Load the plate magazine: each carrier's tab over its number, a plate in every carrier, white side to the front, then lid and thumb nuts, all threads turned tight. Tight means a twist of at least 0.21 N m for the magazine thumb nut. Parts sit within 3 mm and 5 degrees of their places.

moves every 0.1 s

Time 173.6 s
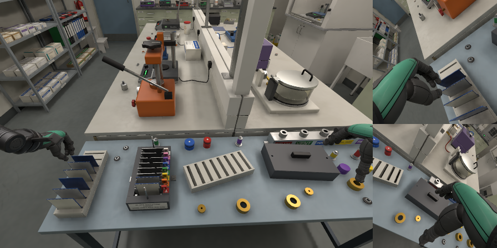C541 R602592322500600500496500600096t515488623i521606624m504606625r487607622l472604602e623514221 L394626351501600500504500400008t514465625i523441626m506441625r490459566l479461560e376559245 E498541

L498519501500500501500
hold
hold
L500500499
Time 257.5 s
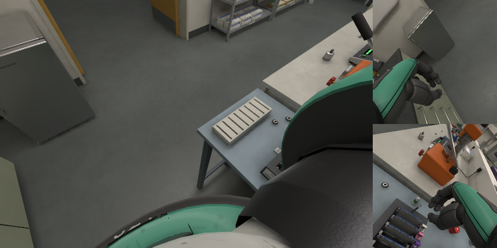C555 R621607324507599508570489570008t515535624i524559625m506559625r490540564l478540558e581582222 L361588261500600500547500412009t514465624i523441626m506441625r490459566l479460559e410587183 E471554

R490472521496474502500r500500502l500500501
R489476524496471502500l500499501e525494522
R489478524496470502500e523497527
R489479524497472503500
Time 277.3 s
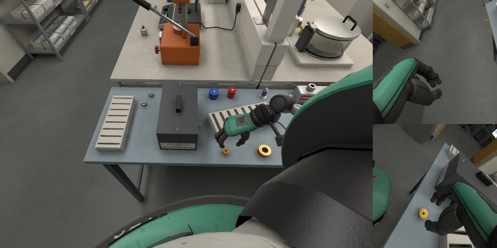C555 R539639328500600500400500503042t515518625i524575625m506576625r490540566l479539560e608569264 L361588261500600500547500412009t514465624i523441626m506441625r490459566l479460559e410587183 E471554

R500500500e484523485
Re476532480
Re471534480
Re468532482
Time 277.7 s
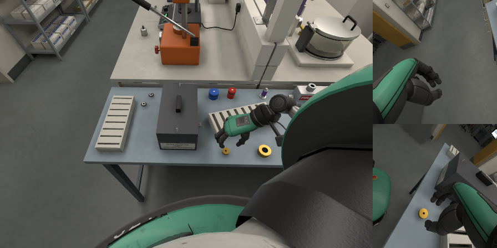C555 R539639328500600500400500503042t515518625i524575625m506576625r490540566l479539560e599580257 L361588261500600500547500412009t514465624i523441626m506441625r490459566l479460559e410587183 E471554

R499500499e465529484
Re463527487
Re461525489
Re460523492
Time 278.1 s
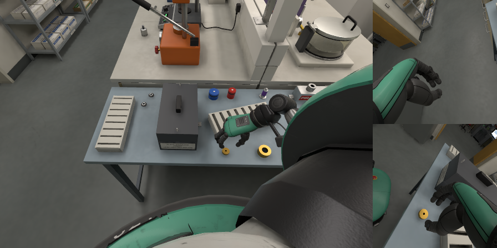C555 R539639328500600500400500503042t515518625i524575625m506576625r490540566l479539560e584592251 L361588261500600500547500412009t514465624i523441626m506441625r490459566l479460559e410587183 E471554

Re459520495
R499500500e463516497
Re478508499
hold
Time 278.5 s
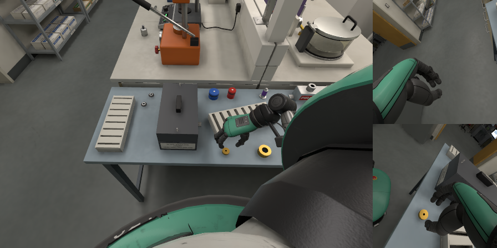C555 R538639328500600500400500503042t515518625i524575625m506576625r490540566l479539560e570599249 L361588261500600500547500412009t514465624i523441626m506441625r490459566l479460559e410587183 E471554

hold
hold
hold
R499511500e506498501
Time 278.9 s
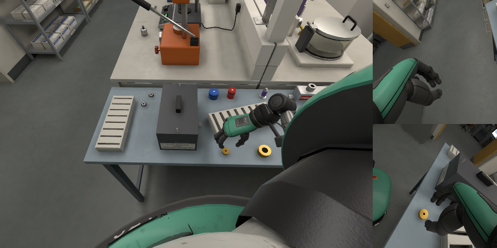C555 R538639328500600500400500503042t515518625i524575625m506576625r490540566l479539560e569599249 L361588261500600500547500412009t514465624i523441626m506441625r490459566l479460559e410587183 E471554

R497521502e512496502
R498524502e516495503
R500521501e515494503
R500519500500500501500e508497502
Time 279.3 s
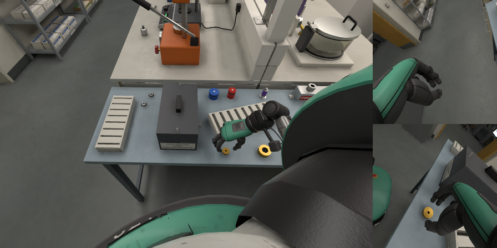C555 R538648329501600500400501503042t515518625i524575625m506576625r490540566l479539560e575597250 L361588261500600500547500412009t514465624i523441626m506441625r490459566l479460559e410587183 E471554

R500516500
R499510500
R499503500500500500500
hold
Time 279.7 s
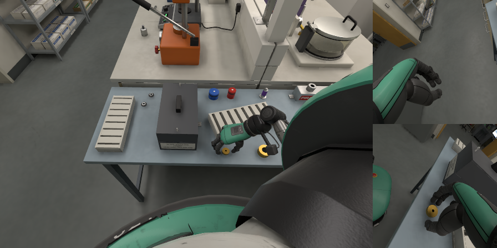C555 R538652329500600500400500503042t515518625i524575625m506576625r490540566l479539560e575596251 L361588261500600500547500412009t514465624i523441626m506441625r490459566l479460559e410587183 E471554

hold
Rt500503500i500497500m500498500
Rt500506500i500495500m500496500
Ri500495500m500496500
Rt500505500i500495500m500496500
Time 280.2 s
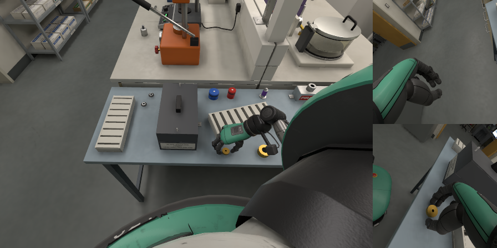C555 R538652329500600500400500503033t515523625i524570625m506572625r490540566l479539560e575596251 L361588261500600500547500412009t514465624i523441626m506441625r490459566l479460559e410587183 E471554

Rt500505500i500495500m500496500
Rt500505500i500495500m500496501
Rt500505500i500495500m500496501
Rt500501500m500495500
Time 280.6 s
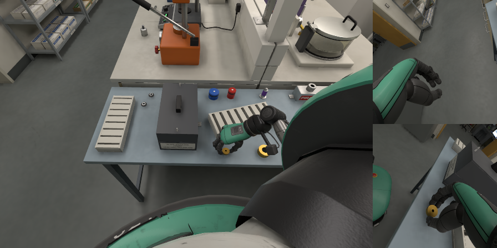C555 R538652329500600500400500503024t515527625i524566626m506568626r490540566l479539560e575596251 L361588261500600500547500412009t514465624i523441626m506441625r490459566l479460559e410587183 E471554

Ri499500500m500494500
Rt500500499m500494499
Rt501507498i499496499m500498499
Rt501515496i499492498m500497497r500501498l500500498
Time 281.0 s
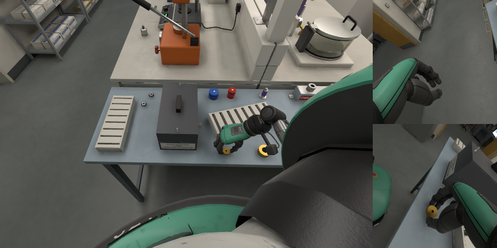C555 R538652329500600500400500503023t515526625i523565626m506563626r490540566l479539560e575596251 L361588261500600500547500412009t514465624i523441626m506441625r490459566l479460559e410587183 E471554

Rm500497498r500500497l501500497
Rt501515496i499492498m500495498r500500497
Rt502515496i499491498m500494498r500500497l501501497
Rt502516496m500493498r500500497
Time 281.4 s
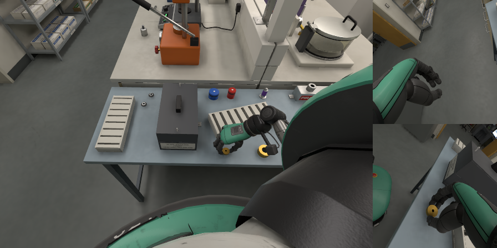C555 R538652329500600500400500503021t515529624i524564626m506564625r490540562l479539557e575596251 L361588261500600500547500412009t514465624i523441626m506441625r490459566l479460559e410587183 E471554

R500498500l501500498
R500489500i498491497r500500497l500500498
R501478500i498490497m499493497l500500498
R501463500t502517495r500501497l500500498
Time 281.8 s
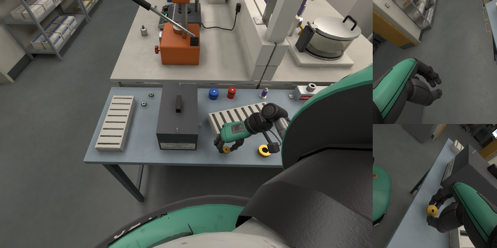C555 R538648329500600500400500503020t515529624i524564626m506564625r490540559l479539554e576596250 L361588261500600500547500412009t514465624i523441626m506441625r490459566l479460559e410587183 E471554

R501450500t502518495m500492497l500501498
R501439500t503520494i498489497m500492497r500501498e507497508
R500434500t503521493i498488496r500501499l500501499e506499514
R494433502500499499500l500501499e517493524
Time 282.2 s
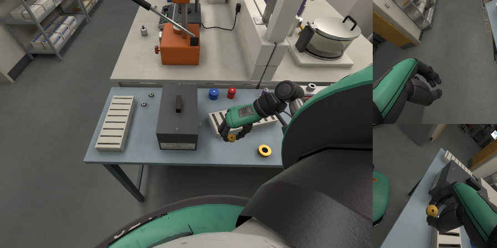C555 R538624329499600500400499503020t515529624i524564626m506564625r490541557l478541552e579595253 L361588261500600500547500412009t514465624i523441626m506441625r490459566l479460559e410587183 E471554

R484439503500497499500t502520494r499501499e531483535
R462458506500491500500e522485547
R443481508499486501500e499494555
R432493510499484501500e480501558
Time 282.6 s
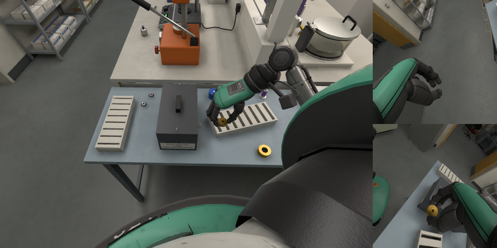C555 R523606331500600500400500491020t515529624i524564626m506564625r490542556l478541551e586590271 L361588261500600500547500412009t514465624i523441626m506441625r490459566l479460559e410587183 E471554

R430498510500484500500e469503555
R434503508500484500500e463503547
R443507507500486501500e462503535
R462514504501491502500
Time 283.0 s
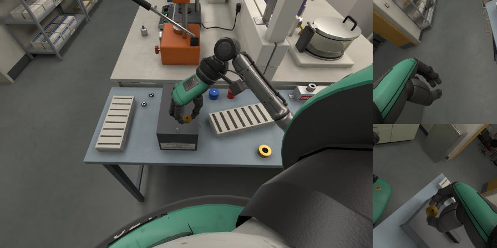C555 R497607334501600499405501470020t515529624i524564626m506564625r490542556l478541551e573591291 L361588261500600500547500412009t514465624i523441626m506441625r490459566l479460559e410587182 E471554

R481520502
R493515500
R498506500
hold
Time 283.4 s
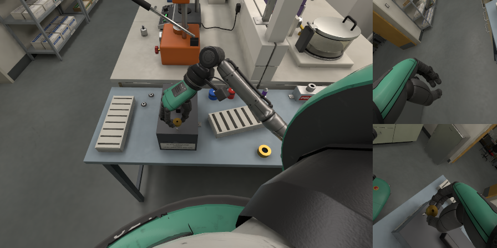C555 R492613335500600500406500467020t515529624i524564626m506564625r490542556l478541551e569592292 L361588261500600500547500412009t514465624i523441626m506441625r490459566l479460559e410587183 E471554

hold
R498506501498500500500
R498512501496500499500
R499513500
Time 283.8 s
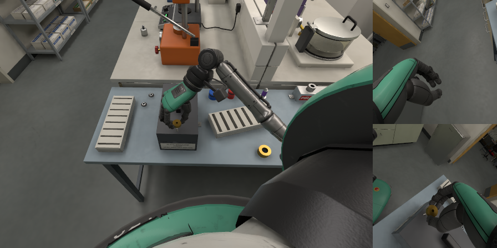C555 R492616335501600497406500467020t515529624i524564626m506564625r490542556l478541551e569592292 L361588261500600500547500412009t514465624i523441626m506441625r490459566l479460559e410587183 E471554

R500510500
R500507500
R500504500
R500502499
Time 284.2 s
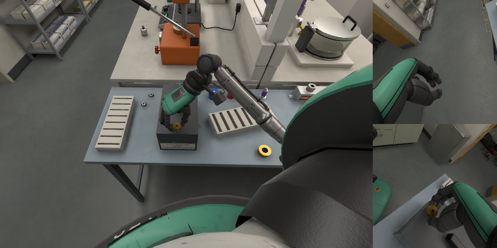C555 R491619335501600497406500467020t515529624i524564626m506564625r490542556l478541551e569593291 L361588261500600500547500412009t514465624i523441626m506441625r490459566l479460559e410587183 E471554

R500501498
R499501499
R498501500
R499500502
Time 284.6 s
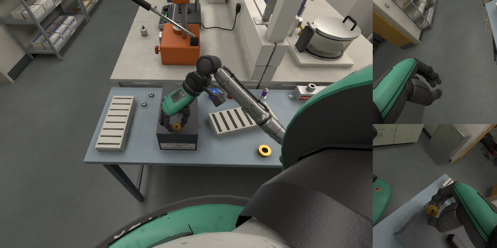C555 R491620334501600497406500467020t515529624i524564626m506564625r490542556l478541551e569593291 L361588261500600500547500412009t514465624i523441626m506441625r490459566l479460559e410587183 E471554

R500500503
R502500502
R502500500
R501500499
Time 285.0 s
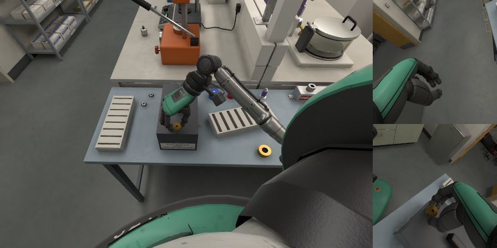C555 R492620335501600497406500467020t515529624i524564626m506564625r490542556l478541551e569593291 L361588261500600500547500412009t514465624i523441626m506441625r490459566l479460559e410587183 E471554

R500501499
R500502499
R500502500
hold
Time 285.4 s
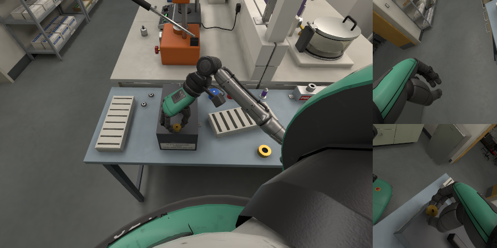C555 R492621335501600497406500467020t515529624i524564626m506564625r490542556l478541551e569593291 L361588261500600500547500412009t514465624i523441626m506441625r490459566l479460559e410587183 E471554

hold
hold
R500503500
R500506500500503500500
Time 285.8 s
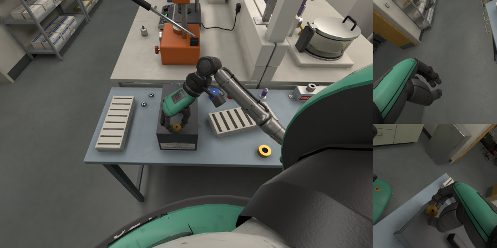C555 R491621335501600497406500467020t515529624i524564626m506564625r490542556l478541551e569593291 L361588261500600500547500412009t514465624i523441626m506441625r490459566l479460559e410587183 E471554

R500505500499515500500
R500501500500529500500
R501502500500544499500e506513460
R501502499500553499500
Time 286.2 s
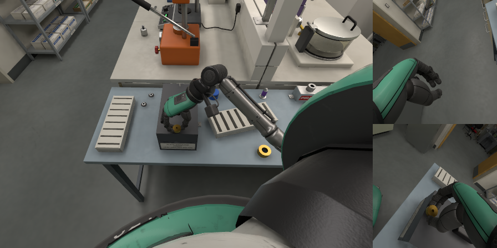C555 R491622335499600496400500504020t515529624i524564626m506563625r490542556l478541551e571596281 L361588261500600500547500412009t514465624i523441626m506441625r490459566l479460559e410587183 E471554

R501502499500555499500e491514447
R501502500500550499500
R502502500500532500500
hold
